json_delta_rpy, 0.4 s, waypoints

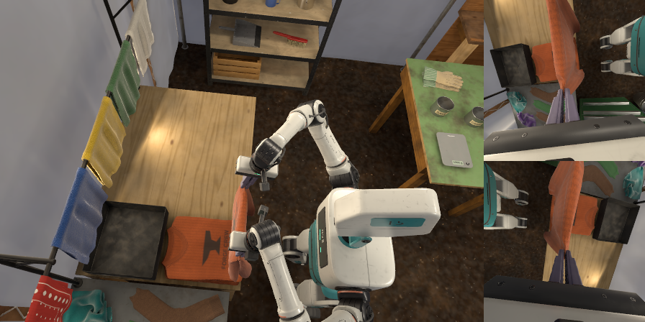R 437 -146 1247, 20 0 -98, 98 0 20, 5. L 436 91 1248, 19 0 -98, -98 0 -19, 5. Base. Camera 475 303 2304, -2 -46 -89, -100 -7 6

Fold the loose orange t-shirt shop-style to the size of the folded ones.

{"right": {"position": {"x": -42.7, "y": -4.9, "z": -3.6}, "rotation": {"roll": -0.1, "pitch": 6.8, "yaw": 0.0}, "grip": 0.03}, "left": {"position": {"x": -43.0, "y": -4.8, "z": -2.8}, "rotation": {"roll": -0.1, "pitch": 6.8, "yaw": -0.1}, "grip": 0.03}}
